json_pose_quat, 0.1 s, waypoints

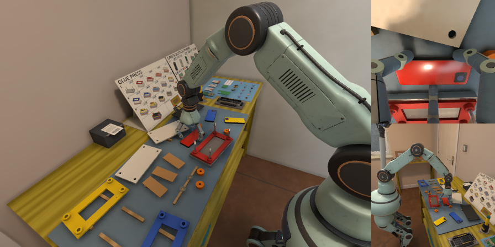R 496 -196 23, 0 0 -100, -67 -74 0, 74, tips 0 -44 146, 39 21 146, -41 24 146. Base. Camera 160 396 575, 43 -70 -58, -87 -49 -5
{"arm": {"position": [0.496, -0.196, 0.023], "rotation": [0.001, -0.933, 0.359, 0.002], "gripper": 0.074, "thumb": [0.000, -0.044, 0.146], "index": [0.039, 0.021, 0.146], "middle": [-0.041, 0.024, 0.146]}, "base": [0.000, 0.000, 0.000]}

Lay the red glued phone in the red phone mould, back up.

{"arm": {"position": [0.496, -0.196, 0.022], "rotation": [0.001, -0.934, 0.358, -0.003], "gripper": 0.058, "thumb": [0.000, -0.039, 0.146], "index": [0.032, 0.020, 0.146], "middle": [-0.034, 0.019, 0.146]}, "base": [-0.001, 0.000, 0.000]}
